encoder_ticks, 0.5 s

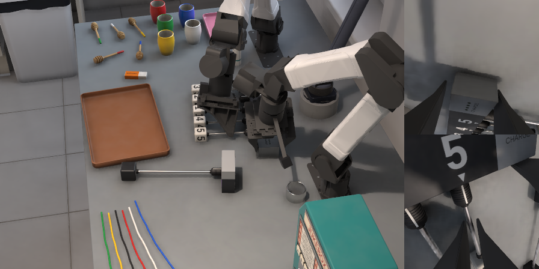R joints 57 16 115 22 89 67, 249 69 19, 23 39 -89, 13 89 43, 14. L joints 45 -25 146 43 70 -49, 172 150 22, -7 -41 -91, 99 -13 -1, 61. Camera 532 1309 1115, -13 -74 -66, -98 18 -2
2693,2229,3360,2294,3056,2815,14,2565,1768,3714,2539,2849,1488,61

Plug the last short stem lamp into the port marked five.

2697,2209,3359,2308,3063,2821,27,2565,1763,3698,2566,2849,1488,74
